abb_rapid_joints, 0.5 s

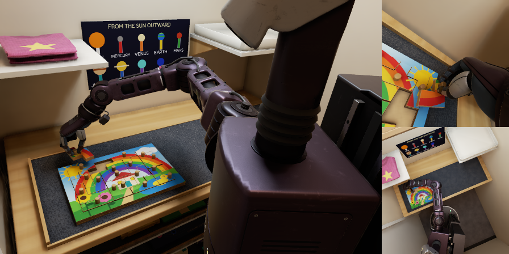R joints 103 82 -117 92 101 -39 -15, 482 -410 75, 0 0 -100, 94 33 0, 6, tips 12 30 105, 20 49 105, 6 48 105, -8 35 52, -18 33 47. Torso joints 625. Base. Camera 180 284 572, -5 -87 -49, -100 2 7
MoveAbsJ [103.1,81.8,-117.5,91.8,100.7,-39.1,-15.1], vmax, fine, tool0;
g_MoveTo 5.9;
Set_thumb [12.5,30.1,104.5];
Set_index [19.8,49.1,105.4];
Set_middle [5.8,48.2,105.4];
Set_ring [-7.9,34.5,51.6];
Set_little [-17.9,33.5,47.3];
Set_torso [624.9];
Set_base [0.0,0.0,0.0];

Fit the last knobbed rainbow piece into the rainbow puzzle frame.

MoveAbsJ [95.8,80.0,-109.9,80.6,130.2,-61.9,-75.2], vmax, fine, tool0;
g_MoveTo 0.0;
Set_thumb [12.5,35.3,103.1];
Set_index [20.1,47.3,104.4];
Set_middle [5.6,45.5,104.4];
Set_ring [-8.0,34.6,51.4];
Set_little [-17.7,33.5,47.4];
